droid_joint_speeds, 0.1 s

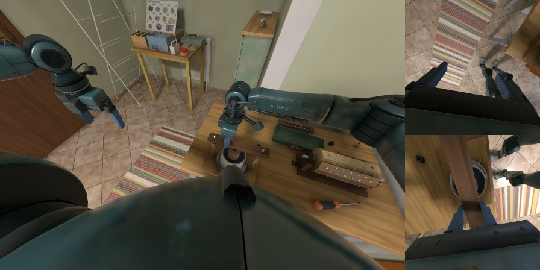R joints 82 18 -95 92 -96 84 -4, 434 -25 190, -4 -1 -100, -98 19 4, 35. L joints -14 100 14 119 98 -85 32, 349 394 302, 0 0 -100, 0 -100 0, 110. Torso joints 508. Base. Camera 103 14 629, 61 12 -79, 19 -98 0

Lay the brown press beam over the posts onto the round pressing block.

[-0.08, -0.02, -0.05, -0.05, -0.08, -0.07, -0.01, 1.00, -0.01, 0.01, 0.00, 0.00, 0.00, 0.00, 0.00, 0.00, 0.000, 0.000, 0.000, 0.00]
